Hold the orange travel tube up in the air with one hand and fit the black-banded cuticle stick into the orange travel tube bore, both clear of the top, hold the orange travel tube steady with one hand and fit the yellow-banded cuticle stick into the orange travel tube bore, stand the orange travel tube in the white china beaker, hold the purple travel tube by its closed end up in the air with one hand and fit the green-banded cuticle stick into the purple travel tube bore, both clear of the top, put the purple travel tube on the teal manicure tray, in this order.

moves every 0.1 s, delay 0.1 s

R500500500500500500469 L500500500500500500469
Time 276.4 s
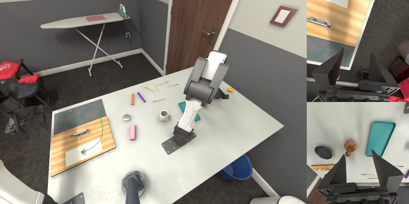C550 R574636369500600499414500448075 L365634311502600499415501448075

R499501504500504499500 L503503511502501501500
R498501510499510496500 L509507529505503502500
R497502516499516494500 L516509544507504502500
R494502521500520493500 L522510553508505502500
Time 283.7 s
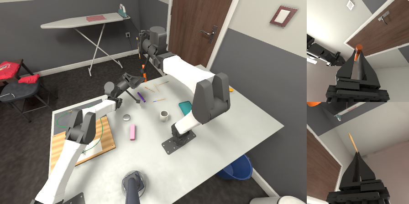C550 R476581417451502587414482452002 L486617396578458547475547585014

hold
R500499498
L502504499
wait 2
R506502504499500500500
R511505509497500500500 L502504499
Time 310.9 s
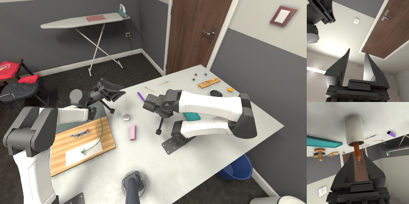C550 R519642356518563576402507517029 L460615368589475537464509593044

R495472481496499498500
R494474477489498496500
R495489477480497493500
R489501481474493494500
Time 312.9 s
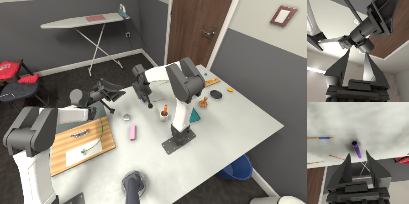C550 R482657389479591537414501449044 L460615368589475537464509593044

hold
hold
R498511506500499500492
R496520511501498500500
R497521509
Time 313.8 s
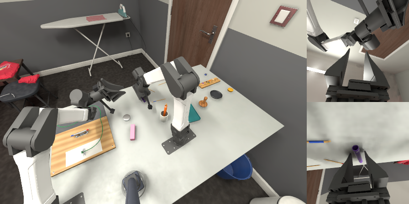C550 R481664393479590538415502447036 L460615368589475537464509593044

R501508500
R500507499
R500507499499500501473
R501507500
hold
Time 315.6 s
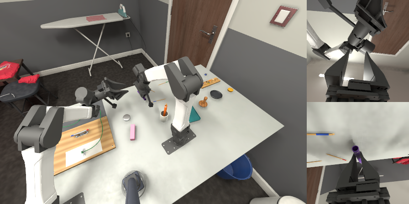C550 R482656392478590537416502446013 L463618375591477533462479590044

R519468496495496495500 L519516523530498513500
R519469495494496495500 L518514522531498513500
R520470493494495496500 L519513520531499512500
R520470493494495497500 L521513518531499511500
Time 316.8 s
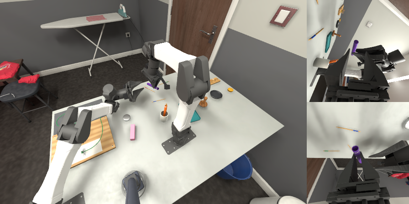C550 R502628385489598516424502435013 L484629394597486520482403519044

L502503501500500500500
L501503501
hold
hold
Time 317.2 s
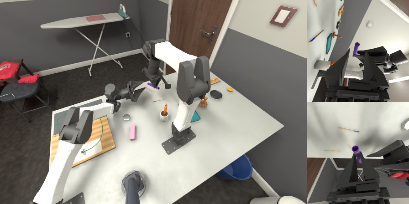C550 R503627384489598516425502434013 L485629394597486520483403517044

hold
L507503501499500500500
L512503502498500499500
L516502503499500499500
L517501503500500500492
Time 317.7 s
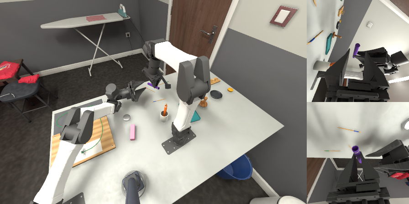C550 R503627384489598516425502434013 L487629395597486520482403518044

L515501503
L512501503500500500492
L508502502
L505504501500500500482
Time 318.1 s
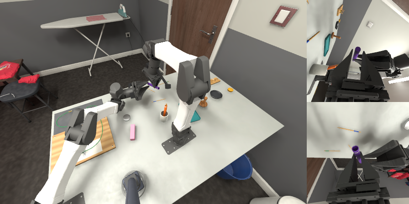C550 R503627384489598516425502434013 L493628396597485520482403517028

L503504501
hold
hold
L502503500499500500495
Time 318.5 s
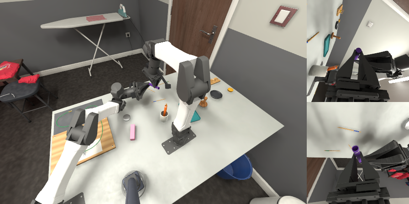C550 R503627384489598516425502434013 L493628396597485519482403517014

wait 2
R500498499500500501520 L501504500
L501503500500500500500
R500498499
R500496499
R501482500501501501500
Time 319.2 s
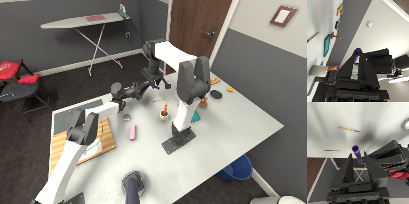C550 R503627384489598516425502434033 L493628396597485519482403517014

R501467503501503501500
R496462511502511501500
R490470518502519501500 L501501499499500500500
R484484526502526502500 L500496499493499498500
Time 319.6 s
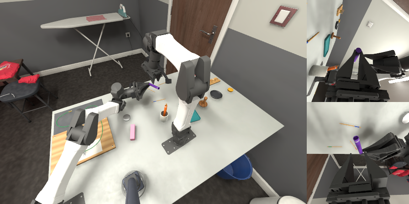C550 R502617386489598519421503439033 L493628396597485519482403517014

R479493532503531503510 L499491498486499495500
R476502537504533503500 L498486497480498492500
R476508540505534503500 L497482497478498491500
R482513542506534503500 L496479497476498489500
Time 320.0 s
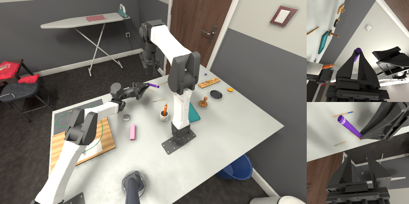C550 R495613398495597526403501475043 L493628395596484524476409534014

R490518543506534503500 L495478496475498487500
R499523543506534502500 L494479495474498485500
R509529544505535500500 L494481495473499484500
R522534541505534497500 L494481494474501483500
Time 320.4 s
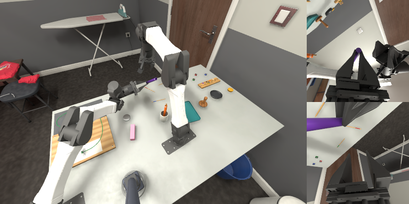C550 R490619413505595532402499521043 L490622395592479533462431562014

R531538537504533495500 L493480494475501482500
R538540531503531493500 L491479495476502481500
R541542525501528492500 L490478495477502480500
R545543518501526492500 L490477495477502480500
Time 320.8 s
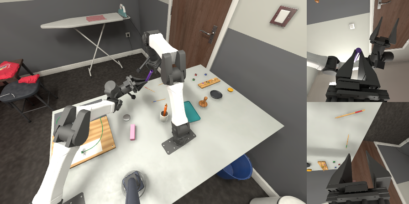C550 R501632427524592530421501561043 L488617392587471541451468581014

R546543514501524492500 L492477494477503480500
R542539510501520493500 L493477494478503481500
R535534510502516494500 L493479494479503482500
R527532506501511496500 L493481494482503484500
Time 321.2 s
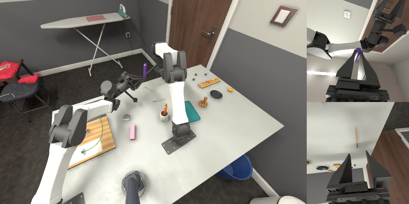C550 R518648433542588521445506583043 L485611390580464548452510587014

R518530505500507497500 L493483495485503485500
R510521502 L493484496488503487500
L494486497490502490500
L496488498494501494500
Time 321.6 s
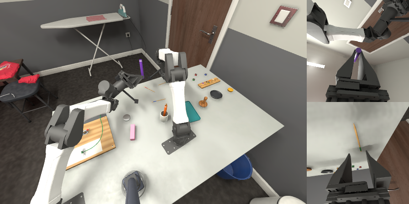C550 R525657436547586518455507589043 L483606389575460554461539583014

hold
L498494500
hold
L498494500501499499500
hold
L495493501
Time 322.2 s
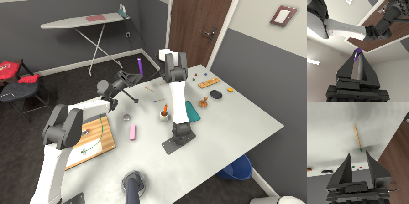C550 R525658436547586518455507589043 L483605388573460555464545581014

hold
R502503500500500499478
R501501504501500499500
R502499508502499499500
R503504508
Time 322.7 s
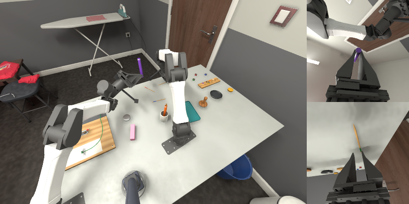C550 R524658436548586519454506589021 L483605388573460555464545581014

R506511505500500500500
R504515502
R503515501
R501512500
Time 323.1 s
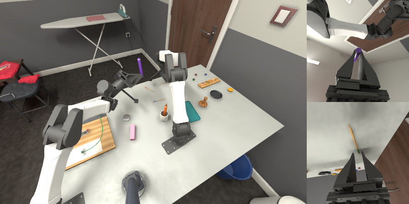C550 R526661438547586520454505588021 L483605388573460555464545581014

R501509500
R502508499
R501508499
R501510499
R502511499499500500478
hold
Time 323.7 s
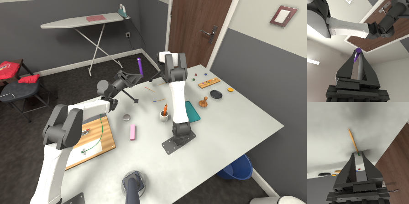C550 R526662438547586520454505588022 L483605388573460555464545581014

hold
hold
hold
hold
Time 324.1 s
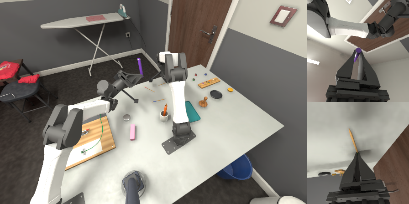C550 R526662438548586519453506588002 L483605388573460555464545581014

hold
hold
hold
R495491499500499504500
R490473500502498508500
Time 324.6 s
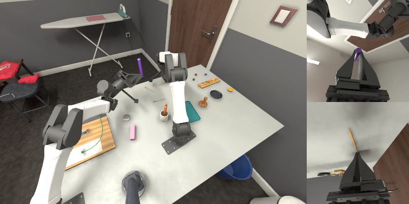C550 R526662438548585520453505588002 L483605388573460555464545581014

R485465501505495515500
R482465505509492521500
R479465505512488525500
R477465504513486526500
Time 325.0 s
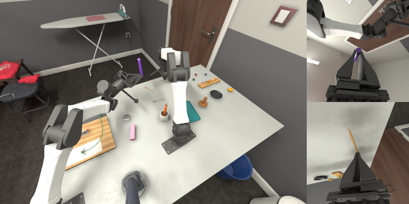C550 R521653438530592526447493585002 L483605388573460555464545581014

R478465499514483525500
R480465495515482524500
R480461492517481522500
R480458493520480520500
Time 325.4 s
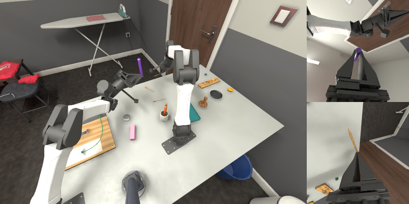C550 R512640439490588547439457567002 L483605388573460555464545581014

R481454493522480517500
R482453492524481515500
R481451493525481513500
R479451492526481512500
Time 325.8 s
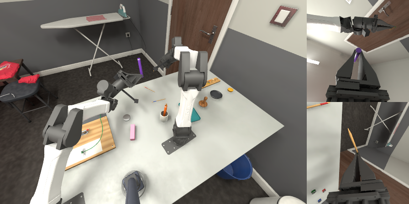C550 R504623437457565562440428533002 L483605388573460555464545581014

R477450490527481510500
R475450487527482509500
R474448487528483508500
R470446486528484508500
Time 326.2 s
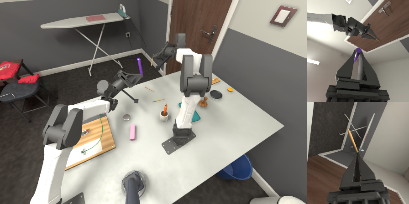C550 R495604434432533566448415489002 L483605388573460555464545581014

R468445483529484508500
R469445479529484508500
R472449476527484507500
R474453474525485507500
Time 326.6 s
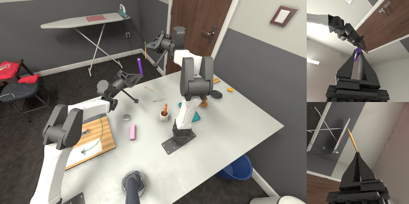C550 R484584428417501556463423447002 L483605388573460555464545581014

R478461473522487506500
R482468472519489504500
R487479474515491503500
R491489478511493502500
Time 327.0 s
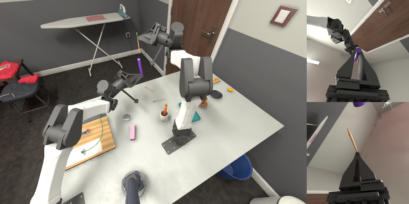C550 R475569419410480538480441422002 L483605388573460555464545581014

R495497486507496501500
hold
R499498496
hold
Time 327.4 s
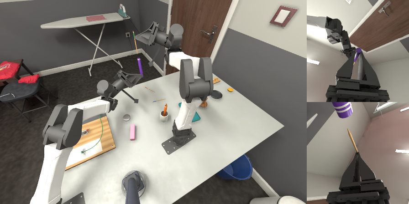C550 R473566414408475531485450415002 L483605388573460555464545581014

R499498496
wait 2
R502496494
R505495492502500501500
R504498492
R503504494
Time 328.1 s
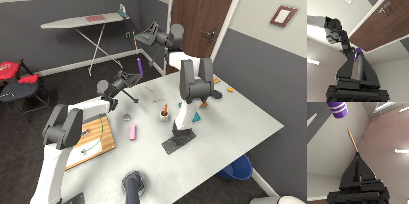C550 R474565412408474531486450414002 L483605388573460555464545581014

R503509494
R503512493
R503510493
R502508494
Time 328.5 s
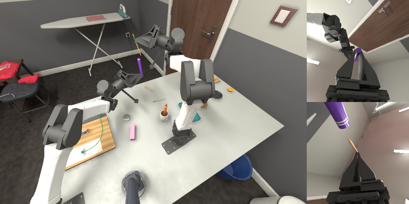C550 R475569410409473531486451414002 L483605388573460555464545581014

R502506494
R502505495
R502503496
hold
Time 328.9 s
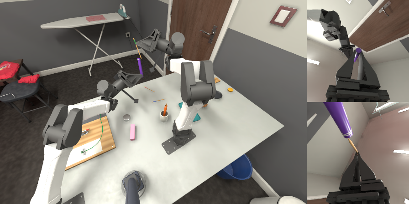C550 R475572409409473531486451414002 L483605388573460555464545581014

hold
hold
R499496501500500500500
R496493505
R496489507
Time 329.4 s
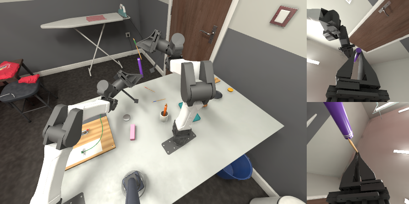C550 R475572409409473530486450414002 L483605388573460555464545581014

R495488507
R494489506
R494491506
R496495504
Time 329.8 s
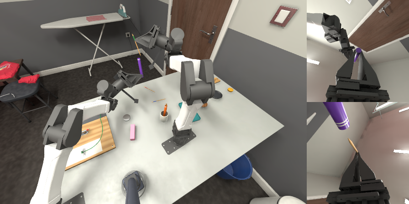C550 R473567411409473530486451414002 L483605388573460555464545581014

hold
R499499502
hold
hold
hold
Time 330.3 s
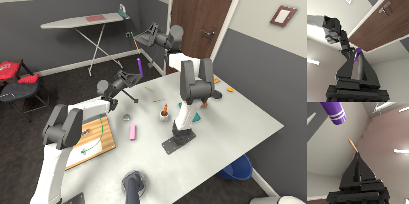C550 R472566412409473530486451414002 L483605388573460555464545581014

R501500503501503505500
R502500504501506510500
R503502504501507513500
R503502503500506512500
R502502502500504508500
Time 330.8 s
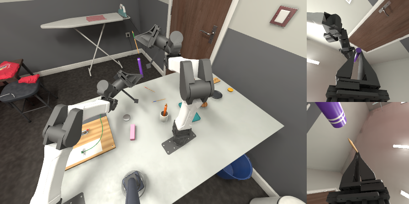C550 R473566412414463535486451414002 L483605388573460555464545581014

hold
R501502499
R501503496500500501500
R500505495
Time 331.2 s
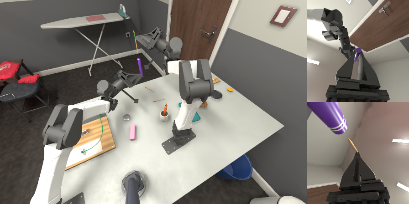C550 R474566413418457538486451414002 L483605388573460555464545581014

R502504496
hold
R500499497
R500498497
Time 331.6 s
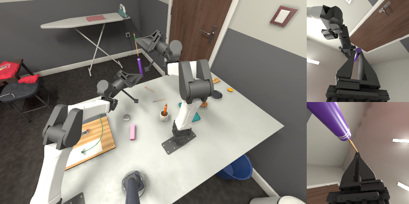C550 R475568412418457538487450415002 L483605388573460555464545581014

hold
R501498499501500500500
R501498499
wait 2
R500502500500500500500
R500505501
R501506500
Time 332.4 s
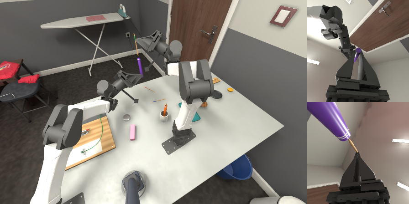C550 R475568412418457538487450414002 L483605388573460555464545581014

R501506498
R502507496500500500500
R502508495
R502506495
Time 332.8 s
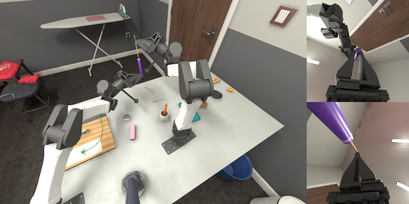C550 R475570411418457538487450414002 L483605388573460555464545581014

R502503495
R502501496
hold
hold
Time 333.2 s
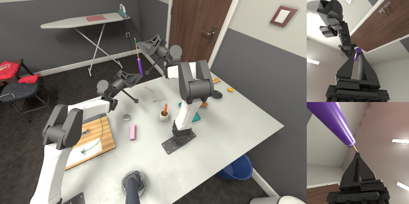C550 R475573410418457538486450414002 L483605388573460555464545581014

hold
R504503496501501500500
R506508493501502499500
R505513491501503498500
R504515490501503498500
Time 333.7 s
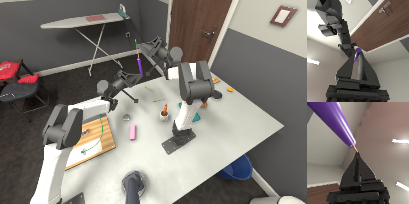C550 R476574409418457539485450414002 L483605388573460555464545581014

R504517490501504498500
R503517490501503498500
R504517493
R503516495500501500500
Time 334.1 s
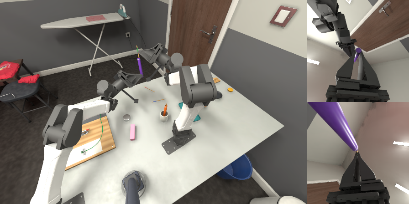C550 R477581405419460542480451415002 L483605388573460555464545581014

R500511496
R501505499499501500514
hold
hold
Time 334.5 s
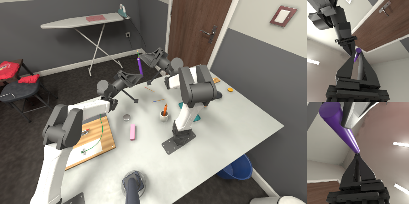C550 R478585404419460542480452415011 L483605388573460555464545581014

R500501500500500500500
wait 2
R512499498499501497500 L498496500
R523499496498502493500
R525504492497503488500 L499496500
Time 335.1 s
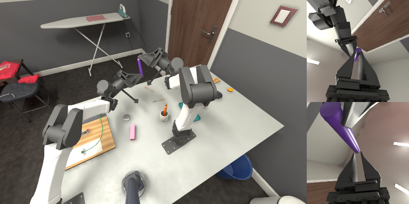C550 R479585404419461543479451415016 L482605388573460555463545581014

R518512488497503485500 L499496500500500499500
R513519482496501484500 L498492501498499498500
R509521479496500485527 L502487501497498496500
R502518483496500488500 L501486503496497496500
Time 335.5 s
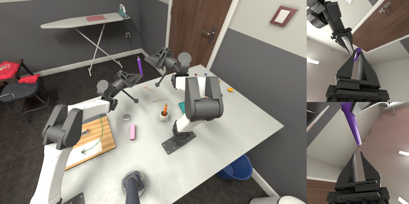C550 R487589400415478548466453419016 L483604388573460555464546581014

R495512488497499491500 L502487502496498496500
R496507494498499494500 L502489500
R497502497 L502490499500500498500
hold
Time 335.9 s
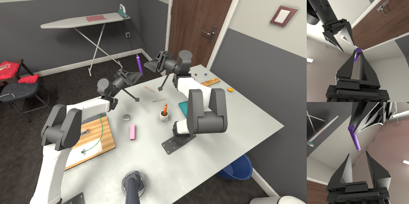C550 R487594395413491548461454420043 L483603389570460560464553577014

R499498499501500500500
hold
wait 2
R496501501500500499500
R493504502
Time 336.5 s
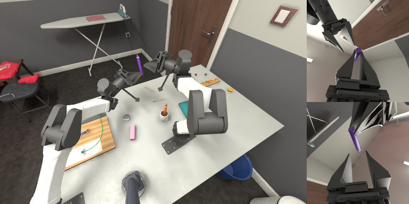C550 R487595395413492548460454420043 L483603389570460560464553577014

R490504504499500499500 L501490498501500499500
R488503506499500499500
R486502507
R485501508500500499492
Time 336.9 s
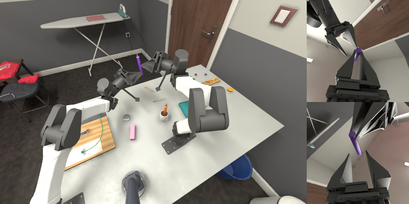C550 R483596396412494547460454421043 L483602389570460560464553577014

R487500508
R489500507501501499492
R493500505
R496500503
